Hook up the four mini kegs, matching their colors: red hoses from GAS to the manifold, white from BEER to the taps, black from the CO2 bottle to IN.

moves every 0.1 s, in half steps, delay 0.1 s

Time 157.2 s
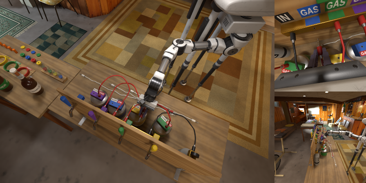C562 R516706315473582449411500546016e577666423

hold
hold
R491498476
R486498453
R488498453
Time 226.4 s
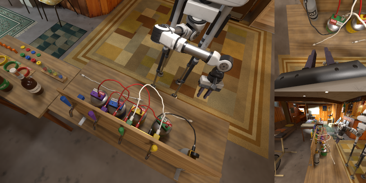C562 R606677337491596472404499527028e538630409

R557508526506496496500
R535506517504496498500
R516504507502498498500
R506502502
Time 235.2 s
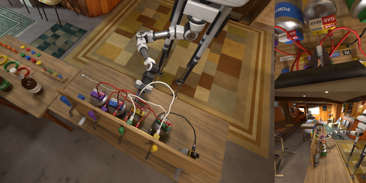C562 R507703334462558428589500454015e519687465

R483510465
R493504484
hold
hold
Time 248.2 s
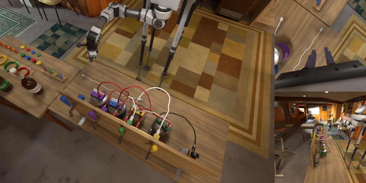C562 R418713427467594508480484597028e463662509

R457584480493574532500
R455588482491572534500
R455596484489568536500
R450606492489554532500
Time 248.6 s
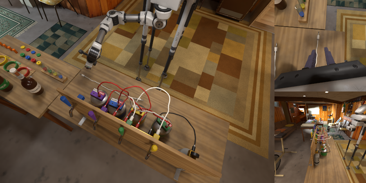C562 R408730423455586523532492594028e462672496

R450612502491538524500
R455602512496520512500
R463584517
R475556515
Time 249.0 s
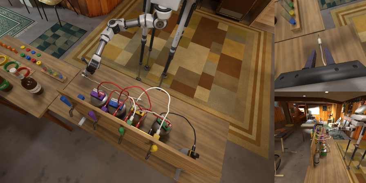C562 R400749424450582528549499587028e463681490

R486536509
R494516504
hold
hold
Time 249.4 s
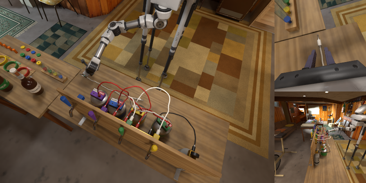C562 R397755426450582528549500587028e464685489

R500500500
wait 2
R490510506
R478522511
R463536517
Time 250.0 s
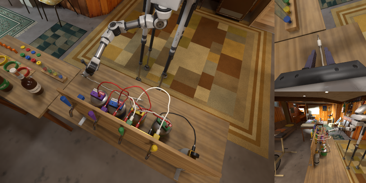C562 R395757427450582528549500587028e464686488

R459542516500498502500
R463542517
R473540513
R484536507500498500500
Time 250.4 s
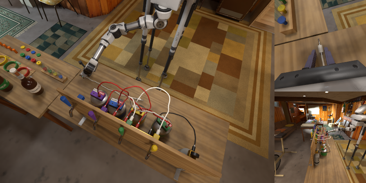C562 R388765430450582528548500588028e465689485

R490530506
R494522504
R498516504
R500508500
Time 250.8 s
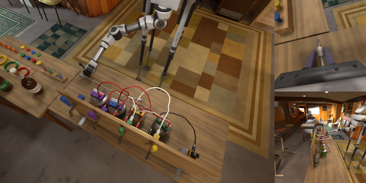C562 R386770431449582527548500588028e466691484

hold
hold
R500506500500500498472
hold
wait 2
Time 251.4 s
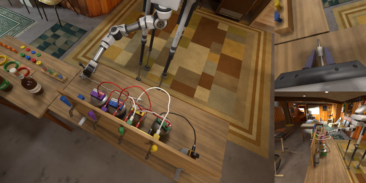C562 R386770431449582527547500588028e466692484

hold
hold
hold
hold
R500482502
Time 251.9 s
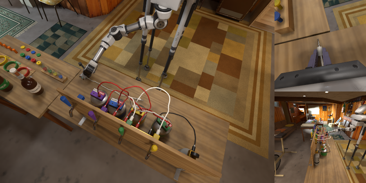C562 R386770430449582527547501588016e466692484

R502452500500500500500
R514412501500494498500
R534390507498484494500
R555384514498474488500
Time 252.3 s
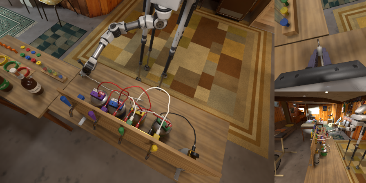C562 R388758431449582525545500589016e465687488

R573390517499466486500
R583394515501462484500e508450598
R586396513501458486500
R584394503498458488500
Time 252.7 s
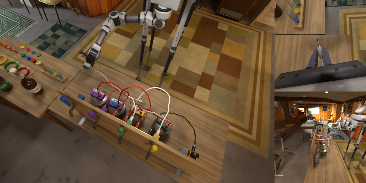C562 R403737434452587513522498597016e464676507

R584394493498458488500
R585394479498456490500
R585396467498456492500
R582398455496456494500
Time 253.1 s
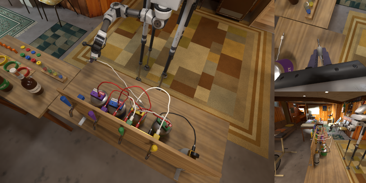C562 R420716432456590498492498600016e467666520

R578400445496456494500
R577402435496456496500
R575406425496454500500
R564416410494454502500
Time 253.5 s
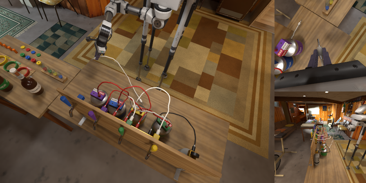C562 R435696421461590484463501593016e467657520

R550426394494452504500
R529446377492452504500
R513462366492452508500
R498482362492454510500
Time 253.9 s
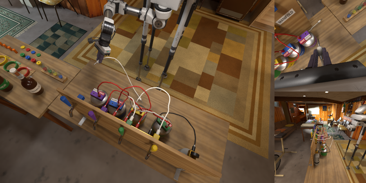C562 R444683399466588468435503576016e464651509

R488492361492458512500
R479502365492462510500
R477506371492466510500
R474514391492476510500
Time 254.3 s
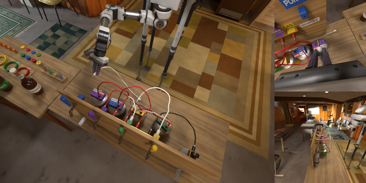C562 R442681369473584453415501552016e461653484

R473520415494486508500
R476520445
R481516467
R489508486500500500500
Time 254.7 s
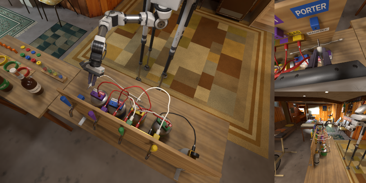C562 R438684356473582449411500546016e462655475

hold
hold
hold
hold
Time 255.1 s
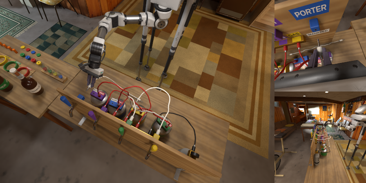C562 R437684355473582449411500546016e462655473

R500502500
R495502486
R483502463
R478500451
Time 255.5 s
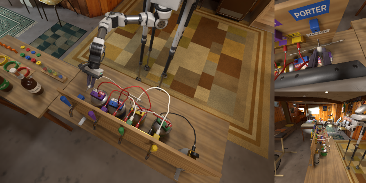C562 R436685353473582449411500546016e462655472

R482500459
R485500473
R487500479
R487500477
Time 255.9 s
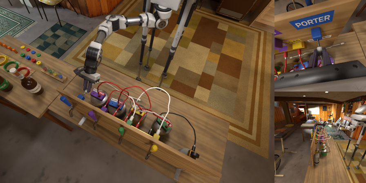C562 R433685346474582449411500546016e464655463

R487502475
R485502473
R481504469496502504500
R481504469494500504500
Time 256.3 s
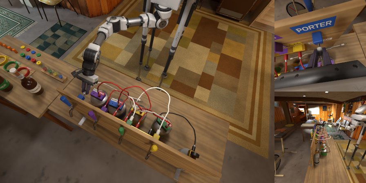C562 R431684342474583450411500546016e466655458

R479504467490500506500
R479506467
hold
hold
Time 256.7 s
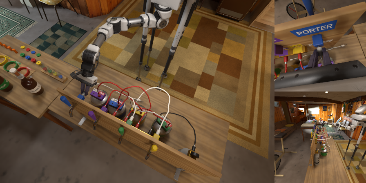C562 R430684340474582449411500546016e467655456

hold
hold
R485506473
R485504471
R485504471
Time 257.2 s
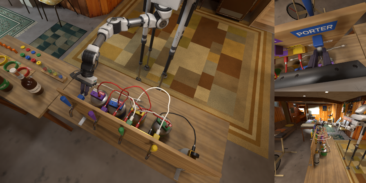C562 R430684340474582449411500546016e467655455

hold
hold
R494504492496502502500
R500504504500502500500
R502504506
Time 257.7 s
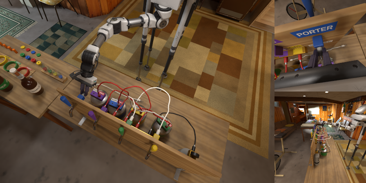C562 R430684340474582449411500546016e467654455

R502504506502500500512
hold
hold
hold
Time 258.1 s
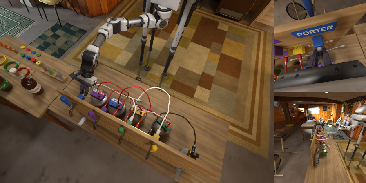C562 R430684340473582450411500546019e467654455

R502496502
R504482504
R506464512
R515446529
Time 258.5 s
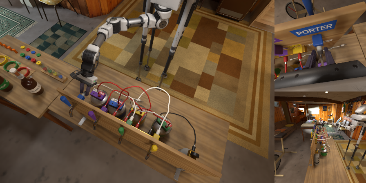C562 R430683341474582450411500546028e467654456

R524438547502500498500
R539444574506496498500e484480561
R554458594510494496500e483480581
R574474597512492494500e485484581
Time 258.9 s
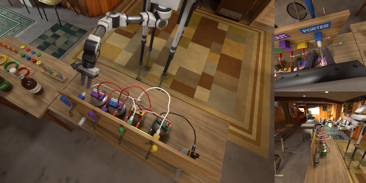C562 R436672352475584452411499545028e464648469

R591486588514492495500
R605500572514492495500
R616508559514492495500
R622514549512492494500
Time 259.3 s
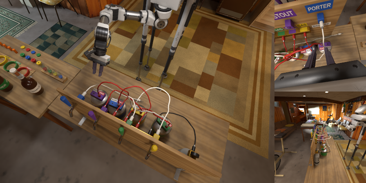C562 R452669367479588457409498541028e463645479

R624516545512490494500
R624518545514490493500
R624518543514492493500
R624518541512492492500
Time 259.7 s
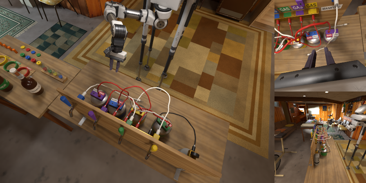C562 R476672377484592464406497535028e463643483

R624516541512492494500
R622516543512490494500
R618516541512490494500
R601514534510492492500
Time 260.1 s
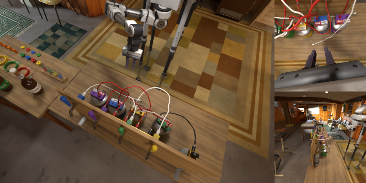C562 R503676387489595472404498529028e464640479

R581512527508494494500
R557508518
R536504511504498498500
R518502505
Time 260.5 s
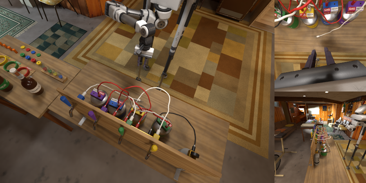C562 R518678392493597476403499526028e465638474

hold
R500500500500500498500
hold
hold
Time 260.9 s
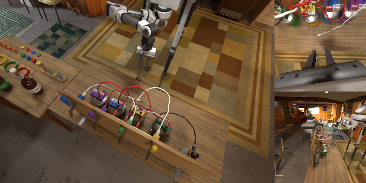C562 R519679392494597477403500525028e465638474

hold
R500516498502488500500e494524496
R498536494504472500500e492538494
R498564490506450498500e488560496
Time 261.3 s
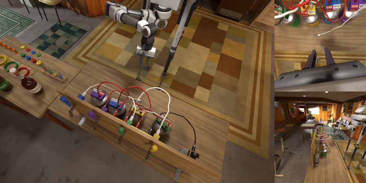C562 R519679392494597477403500523028e465639474

R497582486506434498500e488572498
R497594484506424496500
R497596484504422496500
R497596484500420494500
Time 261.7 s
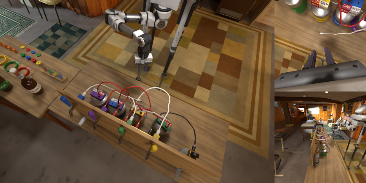C562 R518697389506598482403502475028e462657473

R497596486498420494500
R495596484496420494500
R497596484492422492500
R497598482490422490500e510578498
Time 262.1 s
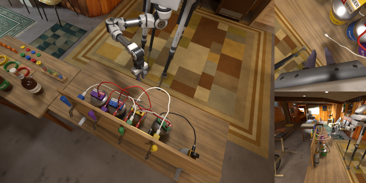C562 R517716386520597488430505428028e463671472

R493602480488424490500
R489608470488434490500
R486610459488448492500
R484596457492470496500
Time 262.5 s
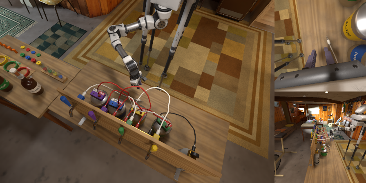C562 R515737381532594493472502404028e466685469

R484576459
R487550469
R491530480
R494512490
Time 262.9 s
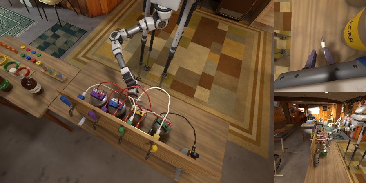C562 R513750374534594494480500402028e469690465

hold
R500500500
hold
hold
R502514498
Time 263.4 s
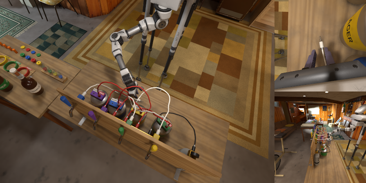C562 R512752373534594493480500402028e469690464

R504532496500498498500
R508552496500498496500
R508560494498500494500
R508558494e518538499
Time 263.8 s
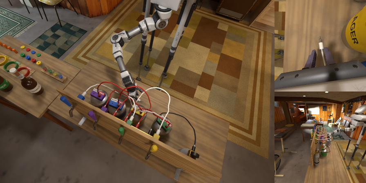C562 R513760372536593493481500402028e471695463

R508550496
R510540498500500498500
R508532498
R506522498500500500500
